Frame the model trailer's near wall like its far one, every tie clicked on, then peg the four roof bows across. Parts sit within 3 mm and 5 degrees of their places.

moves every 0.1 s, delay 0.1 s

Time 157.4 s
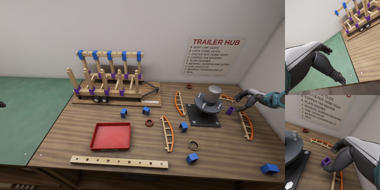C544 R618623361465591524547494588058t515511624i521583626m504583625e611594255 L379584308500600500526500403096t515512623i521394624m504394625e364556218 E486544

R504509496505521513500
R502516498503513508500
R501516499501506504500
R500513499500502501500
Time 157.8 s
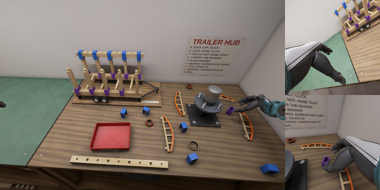C544 R619626360460583539569499572058t515511624i521583626m504583625e606600253 L379584308500600500526500403096t515512623i521394624m504394625e364556218 E486544

R500507500
hold
hold
hold
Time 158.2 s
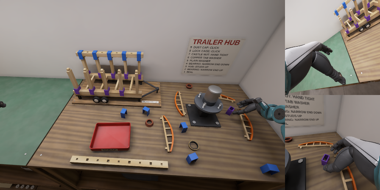C544 R619630359460582540570500571058t515511624i521583626m504583625e604602252 L379584308500600500526500403096t515512623i521394624m504394625e364556218 E486544

hold
R499503503t500506500i500495500m500495500
R497507505500499500500
R495511508t500506500m500495500
R494514509500499501500t500504500i500495500m500495500
R494513507t500504500i500495500m500495500
